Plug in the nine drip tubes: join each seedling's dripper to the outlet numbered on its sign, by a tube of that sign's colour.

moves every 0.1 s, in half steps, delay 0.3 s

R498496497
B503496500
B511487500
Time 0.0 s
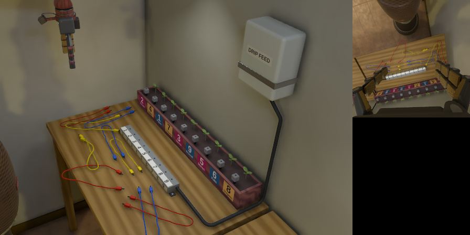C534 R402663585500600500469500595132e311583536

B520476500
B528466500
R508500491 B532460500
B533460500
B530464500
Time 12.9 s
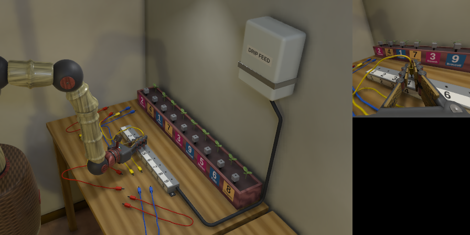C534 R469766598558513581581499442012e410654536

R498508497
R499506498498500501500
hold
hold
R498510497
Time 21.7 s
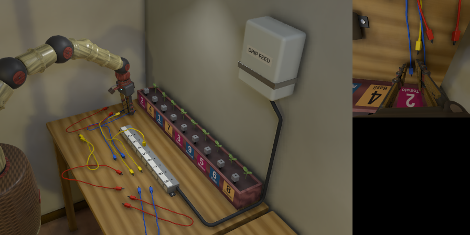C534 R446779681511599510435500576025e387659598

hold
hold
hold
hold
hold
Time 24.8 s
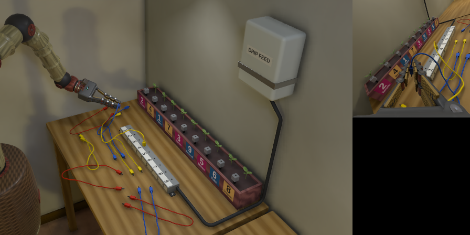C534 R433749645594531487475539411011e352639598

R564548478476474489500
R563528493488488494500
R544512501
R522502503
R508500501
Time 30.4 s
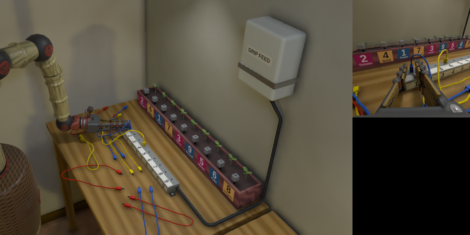C534 R442768632597513519519501402024e366658599

R485426542539546530500
R503438559544550534500
R508446565546550535500
R509452567544550537500
R511454565543548535500
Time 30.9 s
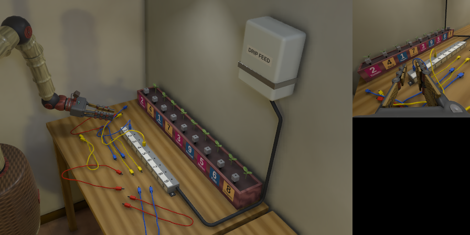C534 R427752635596527499493523403029e350638596

R511460565544548534500
R512464567544548534500
R513470566544548534500
R515476564544548534500
R515484564544548534500
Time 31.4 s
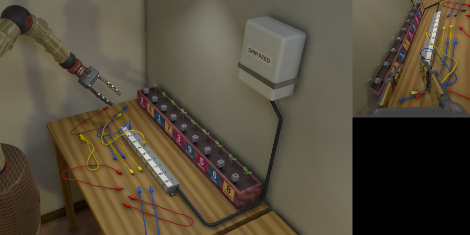C534 R430741653576561477442547434051e354629594

R515494564544548534500
R513508561544548534500
R512520557544548534500
R511534553544548534500
R507550548543546532500
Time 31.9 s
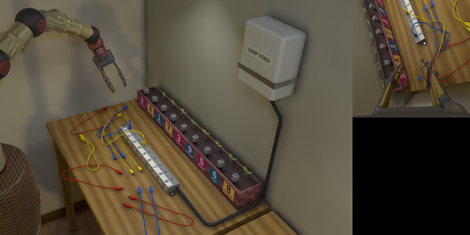C534 R434736672542589481409540488051e366633596

R504570540537538527500
R500580533528528519500
R496570518514514512500
R496546508505504503500
R497518500
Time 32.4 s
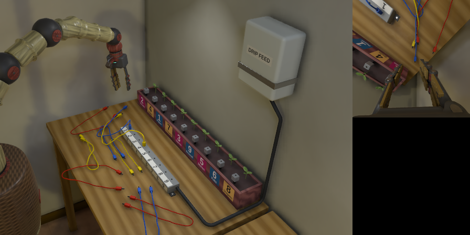C534 R437748688511599507407507537051e379643597

R497504492
hold
hold
hold
hold
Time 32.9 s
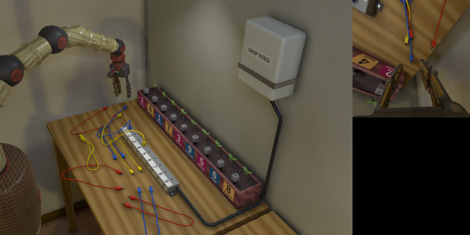C534 R437759691507599513410500543051e381649599

R495514494500500500475
R494536489
R493566488501498502500
R497580492
R498570494
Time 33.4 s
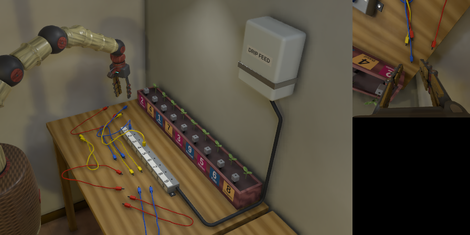C534 R437760691507599513410500543051e381649599

R498546497
R498522497
R498510497
R500502497
hold
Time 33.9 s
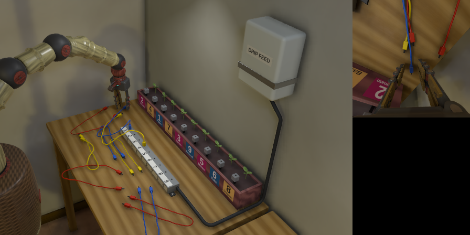C534 R436778690506599513409500542035e383659601

hold
R499502496499500498474
hold
hold
hold
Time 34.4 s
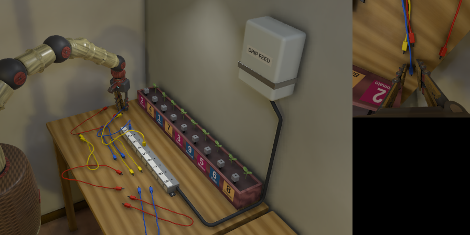C534 R436779690506599514409499542026e384660602

hold
hold
hold
R499500496
hold
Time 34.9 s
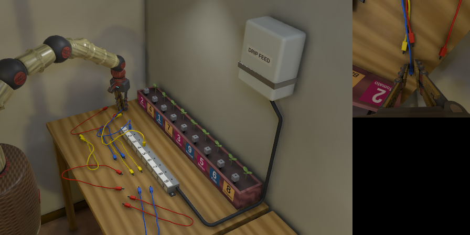C534 R436779690506599513409500542014e384660602

hold
hold
hold
R499494496
R499482496
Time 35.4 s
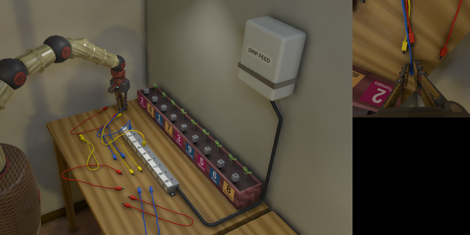C534 R436779690506599513409500542012e384660602

R500452497501502502500
R502420496502506506500
R507394492506520521500
R510386490507534535500
R515392490511546547500
R516408488512554554500
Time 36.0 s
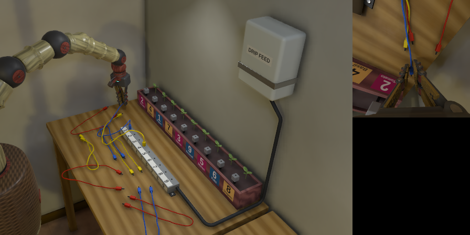C534 R437768689503599514411496546012e383654600

R519420485513558556500
R518422484515558554500
R520424480516558553500
R521426476516558553500
R527430473516558553500
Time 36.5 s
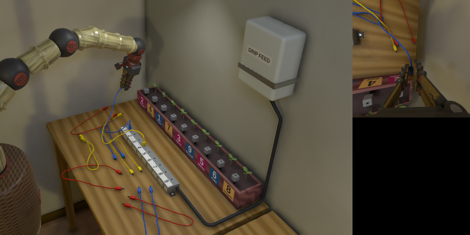C534 R441744687471591531451458576012e394648590

R532434472517558550500
R537442466517560550500
R540448461518560549500
R546458459519560546500
R551468458520560545500
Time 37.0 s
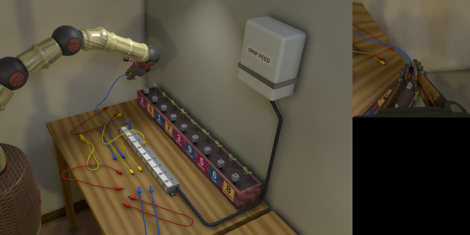C534 R449726680460565564520438576012e402639575

R554482455520562545500
R555494454522562544500
R555502454522562541500
R555508457522564541500
R556512458522564538500
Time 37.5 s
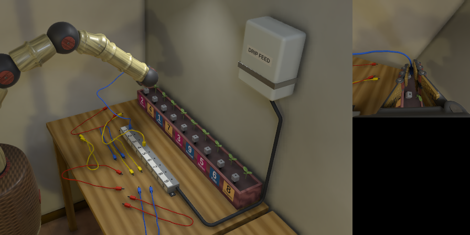C534 R463718669482537591579450535012e403631561

R556520458523564535500
R563532458523564533500
R569546458521560530500
R557566465516544520500
R537578476509526511500
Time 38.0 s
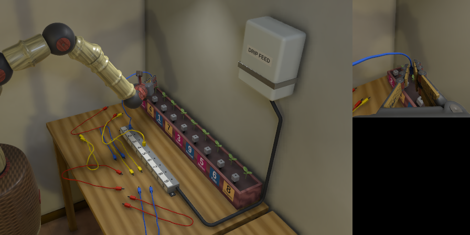C534 R478722657529517594595482474012e401630556

R517568489505512503500
R503544498
R494522499
R494508499
hold
